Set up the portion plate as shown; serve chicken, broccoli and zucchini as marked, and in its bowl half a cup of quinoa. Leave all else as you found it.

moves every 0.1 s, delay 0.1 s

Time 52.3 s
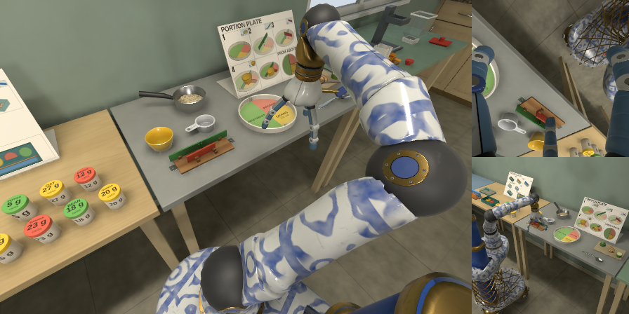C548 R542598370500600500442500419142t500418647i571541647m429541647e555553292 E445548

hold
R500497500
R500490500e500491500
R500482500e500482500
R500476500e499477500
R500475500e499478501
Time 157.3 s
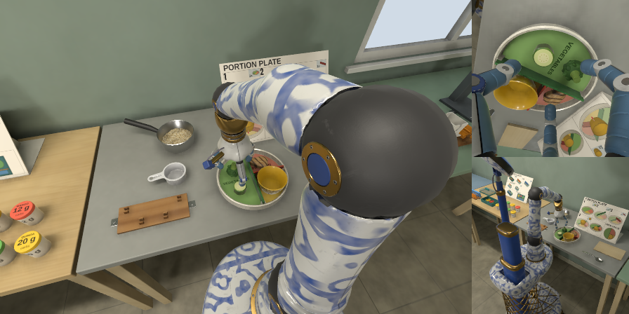C549 R501627351506600507475495597089t500447647i546526646m455526647e526530279 E485549

R463487535500516504500t500484500i516510500m484509499
R459495539501517504500t500482500i516509500m484509500
R458500540501518504500t500485500i512507500m486508500
R458500540501518504500t500491500e470517535
R457501540501518505500t500496500
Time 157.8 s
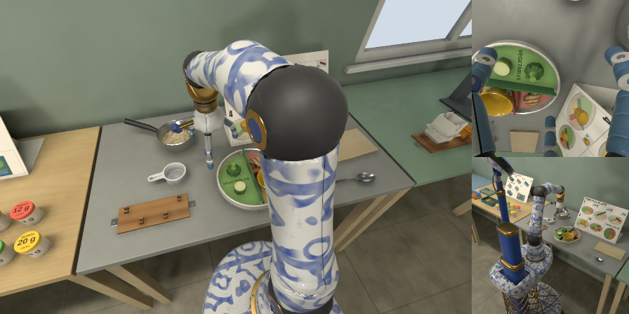C549 R481622370502600505506495600142t500420647i570540647m431540647e516535294 E485549

R457501540502517505500
R457501540502517504500
R457500540502518504500
R458501539502517505500
R461501537502516505500
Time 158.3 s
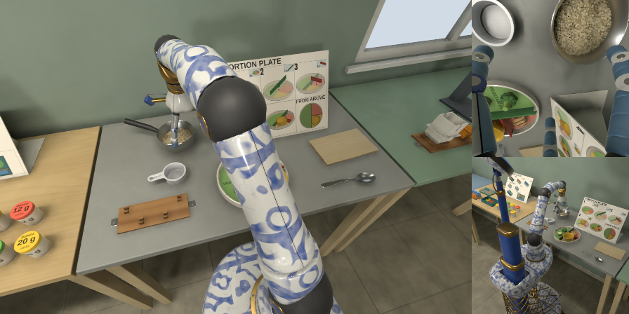C549 R458622391497600507537495593142t500418647i571541647m429541647e500548313 E485549

R467503531502514504500
R473506525502512503500
R483510515502509503500
R492514508501507502500
R497509503501504501500
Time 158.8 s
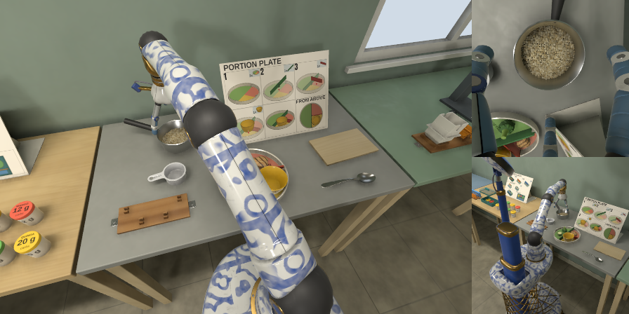C549 R445625403494599509557496582142t500418647i571541647m429541647e490567326 E485549

R499504502
R500500500
hold
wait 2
Rt500499499i501501499m499501499
Rt500492495i508505496m492505496
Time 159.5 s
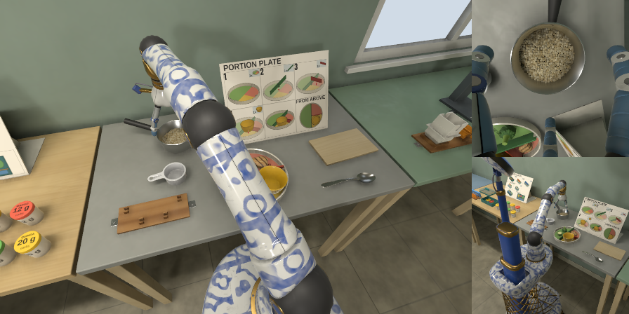C549 R444627404494599510559495581142t500418647i571541647m429541647e489567327 E485549

Rt500482488i516510489m483510489
Rt500477483i521512484m479512484
Rt500482486i517510486m483510486
Rt500490491
hold
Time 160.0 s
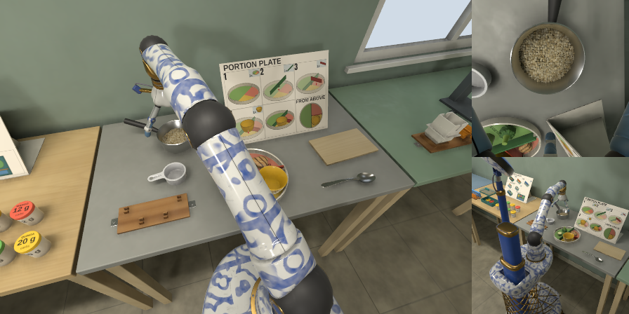C549 R444627404494599510559495581142t500393629i593554631m407554631e489567327 E485549

hold
hold
R500507501t500506505i495497504m505497504
R500515501t500511509i490494507m511494507
R500519501499500500500t500512509i490494507m510494507
R500518501t500512509i491495506m509495506
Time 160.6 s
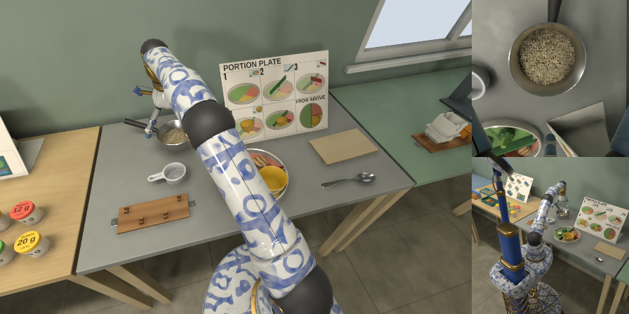C549 R444630404494599510559495581142t500396632i590552633m410552633e489568327 E485549

R500518502t500511508i492495506m506496505
R500519501i495497504m505497504
R499520501500499500500t500503502i496497503m504497503
R499521501t500501501i496498503m504497503
R499520502t500500499i497498502m503498502
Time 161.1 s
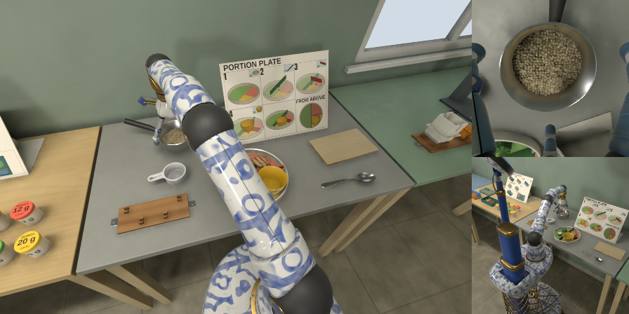C549 R444640405494599509559496581142t500411642i580546640m420546640e488570328 E485549

R499517502t500504502i493496504m507496504
R499511501t500498499i501500500m499501500
Rt500501501i497498502m503499502
Rt500499500i502501500m499501500
Ri501501500
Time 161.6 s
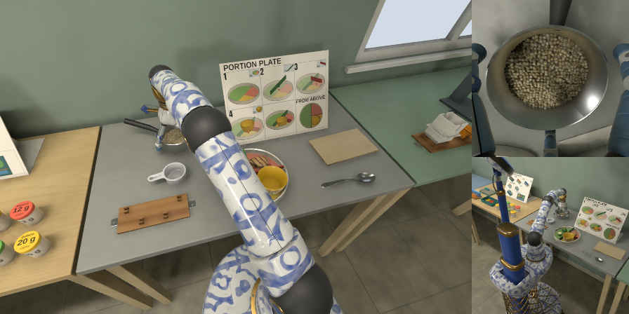C549 R444647406494599509558496581142t500412643i575543644m424544643e487573329 E485549

Rt500502501i498499501m502499501
Rt500508503i492496503m507496503
Rt500513503i488493503m511494503
Rm509495502
Rt500505501i491495501m508495501
Ri497498500m510494500
